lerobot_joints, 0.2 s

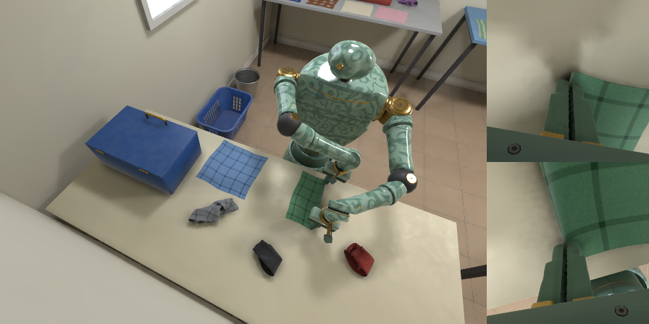R joints 112 -15 -109 90 -109 92 -106, 379 105 21, 1 -14 -99, 0 -99 14, 2. L joints 90 22 -79 70 114 -102 80, 617 106 21, -1 -15 -99, 1 -99 15, 2. Torso joints 203. Base. Camera 1031 -47 960, -51 -23 -83, -42 91 1
{"right_j1.pos": 111.9, "right_j2.pos": -14.8, "right_j3.pos": -109.4, "right_j4.pos": 89.8, "right_j5.pos": -108.7, "right_j6.pos": 92.2, "right_j7.pos": -106.0, "right_grip.pos": 2, "left_j1.pos": 90.4, "left_j2.pos": 21.5, "left_j3.pos": -79.1, "left_j4.pos": 70.4, "left_j5.pos": 113.6, "left_j6.pos": -102.3, "left_j7.pos": 79.5, "left_grip.pos": 2, "t1.pos": 203.1, "forward.pos": 0.0, "left.pos": 0.0, "turn_left.pos": 0.0}

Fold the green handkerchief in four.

{"right_j1.pos": 111.8, "right_j2.pos": -16.6, "right_j3.pos": -109.2, "right_j4.pos": 87.3, "right_j5.pos": -108.2, "right_j6.pos": 92.6, "right_j7.pos": -106.9, "right_grip.pos": 31, "left_j1.pos": 90.3, "left_j2.pos": 23.3, "left_j3.pos": -78.8, "left_j4.pos": 72.0, "left_j5.pos": 113.6, "left_j6.pos": -102.2, "left_j7.pos": 79.3, "left_grip.pos": 31, "t1.pos": 203.1, "forward.pos": 0.0, "left.pos": 0.0, "turn_left.pos": 0.0}
